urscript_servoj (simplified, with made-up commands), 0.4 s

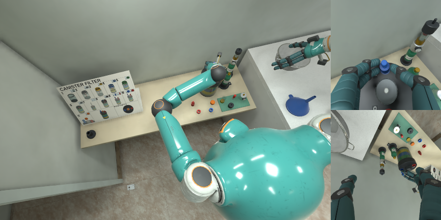R joints 88 122 -65 128 117 -57 -90, 379 -354 367, 51 28 -81, -47 88 0, 126, tips 0 -75 146, 12 74 147, -12 74 147. L joints 82 25 -64 95 -140 70 -37, 546 -119 212, 62 -38 -69, -57 -82 -6, 21, tips 0 17 144, 12 -20 146, -12 -21 147. Torso joints 483. Base. Camera 73 285 988, 38 -5 -93, -33 -94 -8
right: servoj([1.5291, 2.1331, -1.1292, 2.2272, 2.0449, -1.0011, -1.5693])
right: rq_move(0)
right: set_thumb([0.000, -0.075, 0.146])
right: set_index([0.012, 0.074, 0.147])
right: set_middle([-0.012, 0.074, 0.147])
left: servoj([1.4349, 0.4285, -1.1220, 1.6640, -2.4495, 1.2166, -0.6545])
left: rq_move(213)
left: set_thumb([0.000, 0.017, 0.144])
left: set_index([0.012, -0.020, 0.146])
left: set_middle([-0.012, -0.021, 0.147])
set_torso([0.483])
set_base([0.000, 0.000, 0.0000])

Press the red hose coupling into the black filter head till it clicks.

right: servoj([1.5290, 2.1322, -1.1283, 2.2277, 2.0438, -1.0020, -1.5675])
left: servoj([1.4436, 0.5662, -1.0573, 1.8986, -2.3605, 1.2919, -0.6477])
left: rq_move(185)
left: set_thumb([0.000, 0.027, 0.145])
left: set_index([0.012, -0.025, 0.146])
left: set_middle([-0.012, -0.025, 0.146])
set_base([0.000, 0.000, -0.0002])
